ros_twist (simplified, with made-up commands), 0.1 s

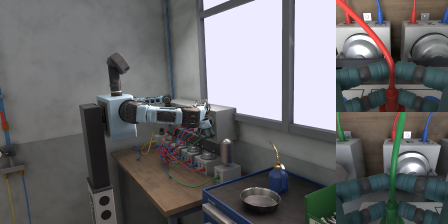R 515 -171 219, 6 0 -100, -1 100 0, 1, tips 19 -8 107, 19 9 107, -19 12 106, -19 -12 106. L 525 301 220, 10 0 -99, 1 100 0, 1, tips 19 8 107, 19 -9 107, -19 -12 107, -19 12 107. Base. Camera -324 -1436 674, 42 89 -17, 90 -44 -7

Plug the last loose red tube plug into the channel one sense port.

right_twist: {linear: {x: 0.034, y: 0.000, z: 0.004}, angular: {x: 0.00, y: 0.00, z: 0.00}}
right_gripper: {position: 0.000}
right_thumb: {thumb_x: 0.000, thumb_y: 0.000, thumb_z: 0.000}
right_index: {index_x: 0.000, index_y: 0.000, index_z: 0.000}
right_middle: {middle_x: 0.000, middle_y: 0.000, middle_z: 0.000}
right_ring: {ring_x: 0.000, ring_y: 0.000, ring_z: 0.000}
left_twist: {linear: {x: 0.000, y: 0.000, z: 0.000}, angular: {x: 0.00, y: 0.00, z: 0.00}}
left_gripper: {position: 0.000}
left_thumb: {thumb_x: 0.000, thumb_y: 0.000, thumb_z: 0.000}
left_index: {index_x: 0.000, index_y: 0.000, index_z: 0.000}
left_middle: {middle_x: 0.000, middle_y: 0.000, middle_z: 0.000}
left_ring: {ring_x: 0.000, ring_y: 0.000, ring_z: 0.000}
cmd_vel: {linear: {x: 0.000, y: 0.000}, angular: {z: 0.00}}
